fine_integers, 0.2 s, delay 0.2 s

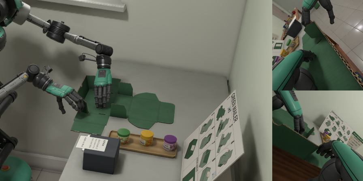R 486 -135 26, 42 -6 -90, 89 -13 43, 72, tips 15 3 125, 21 89 126, 4 91 125, -13 91 121, -28 92 108. L 582 12 11, 18 -1 -98, 0 100 -1, 96, tips 12 17 120, 21 -111 121, 3 -111 122, -12 -112 119, -28 -110 98. Base. Camera 841 -1755 975, -6 89 -45, 99 12 11
48590,-13543,2592,21043,18111,4087,7226,1493,272,12469,2066,8907,12559,388,9088,12518,-1260,9058,12148,-2780,9194,10828,58192,1179,1142,-74,29567,-163,9600,1238,1675,11995,2051,-11116,12146,350,-11084,12186,-1250,-11244,11857,-2787,-11005,9833,0,0,0

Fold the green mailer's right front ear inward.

50274,-11771,4205,19804,21142,3585,4354,1563,1735,12380,2105,8025,12513,389,8277,12469,-1262,8620,12149,-2779,8761,10902,58202,1369,214,-73,29663,-161,9600,1474,1623,12048,2083,-11136,12142,435,-11107,12224,-1242,-11222,11876,-2779,-11017,9830,2,-5,1
